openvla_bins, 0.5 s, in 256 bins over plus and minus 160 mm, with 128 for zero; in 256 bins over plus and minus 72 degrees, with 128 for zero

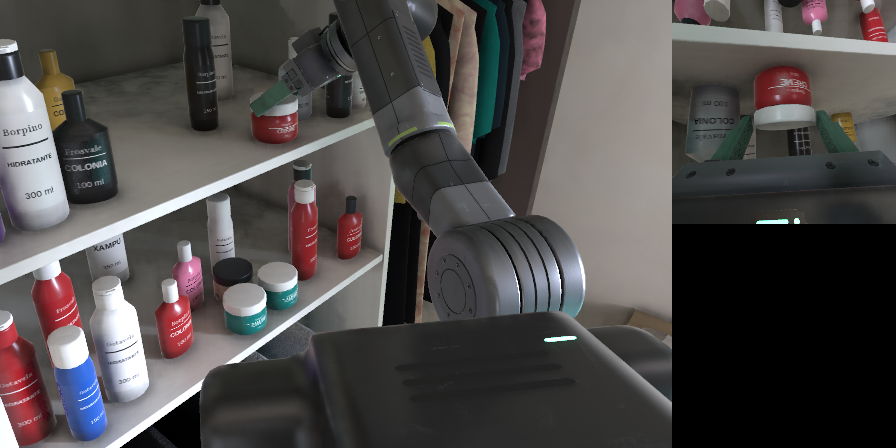R -87 -182 818, -73 35 59, -43 44 -79, 76. Camera 1796, 3 -87 -50

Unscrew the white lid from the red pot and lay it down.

126 129 127 126 181 158 176
